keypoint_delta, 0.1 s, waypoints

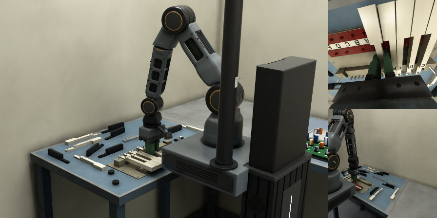R -33 689 1637, 1 100 1, -67 1 -75, 12. Base. Camera 735, 1 30 95, 100 -2 0

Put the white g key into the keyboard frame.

R501506501490500490505499507
